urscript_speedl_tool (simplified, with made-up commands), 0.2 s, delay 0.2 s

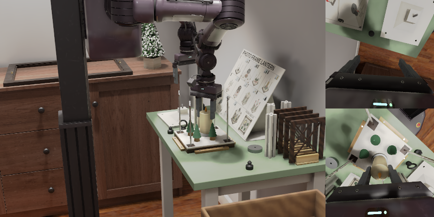R 140 582 1689, -1 100 0, -81 -1 59, 46. L 93 546 2089, 0 100 0, -90 0 -43, 110. Base. Camera 682, -1 31 95, 100 4 0

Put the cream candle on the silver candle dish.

right: speedl(in_tool([0.001, 0.003, 0.008, 0.00, 0.00, 0.00]), a=5)
right: rq_move(170)
left: speedl(in_tool([0.000, 0.000, 0.000, 0.00, 0.00, 0.00]), a=5)
left: rq_move(0)
set_base([0.000, 0.000, 0.00])
